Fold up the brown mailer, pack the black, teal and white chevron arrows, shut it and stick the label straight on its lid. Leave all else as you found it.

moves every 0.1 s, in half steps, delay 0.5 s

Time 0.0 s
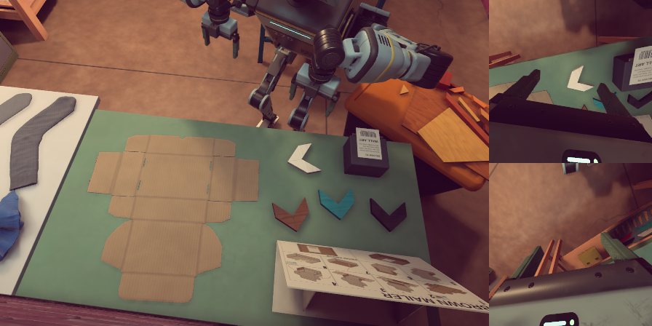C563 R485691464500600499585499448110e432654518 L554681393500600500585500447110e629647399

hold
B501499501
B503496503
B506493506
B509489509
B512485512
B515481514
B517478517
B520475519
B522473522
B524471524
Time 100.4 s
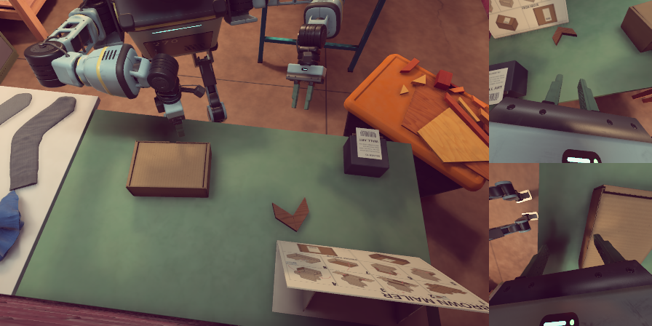C563 R453694385500600500531500405085e377646398 L548688395485562423413529540030e585661509

hold
Le502512496
hold
Le504518497
L500498500
Re500500500 Le502518496
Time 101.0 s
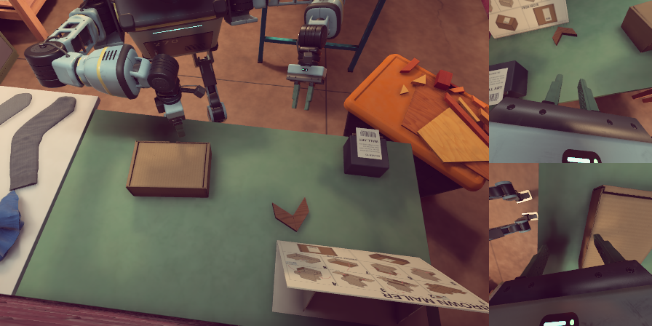C563 R453694385500600500531500405085e377646398 L548688395485562423413529540030e586661509

hold
Re500498500 Le502520496
hold
Re500500500 Le500520496
hold
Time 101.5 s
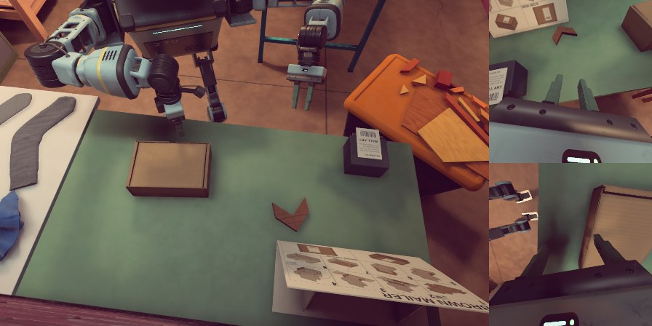C563 R453694385500600500531500405085e377646398 L548688395485562423413529540030e586664509

Le498518495
Le498522495
L500502500501500498500e499524493
Le499520493
Le499524493
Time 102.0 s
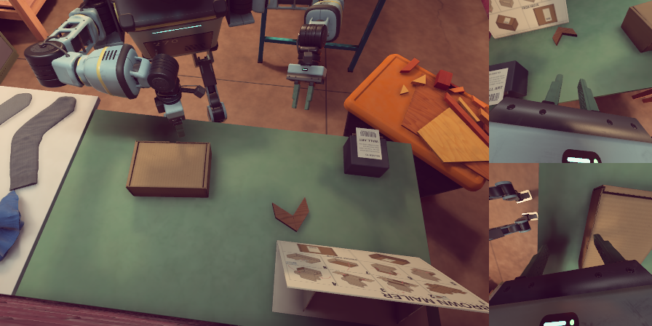C563 R453694386500600500531500405085e377645398 L548688395485562423413528540030e586669508

Le498524495
Le497526492
Le497528492
L498500499e496532489
Le494536486
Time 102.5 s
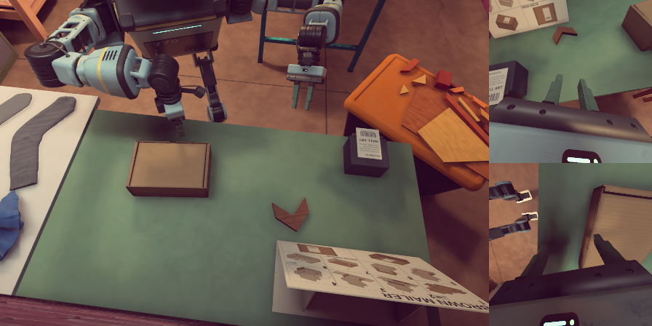C563 R453694386500600500531500405085e377645398 L548688395486562423413529540030e586674506

Le492540485
Le489544481
Le486548478
Le485546480
hold
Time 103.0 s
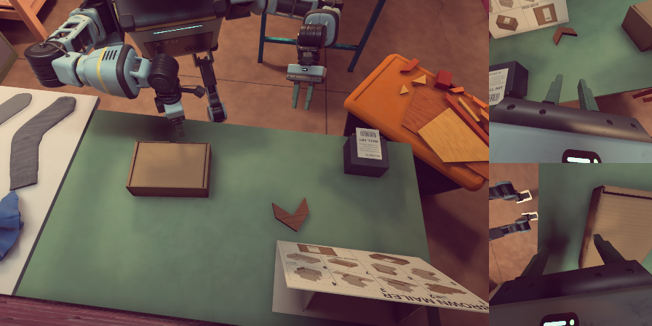C563 R453694385500600500531500405085e377645398 L548688395485562423413529540030e585681504

hold
hold
L544496506496516480500
L589494510493530459500
L609490513490536451500
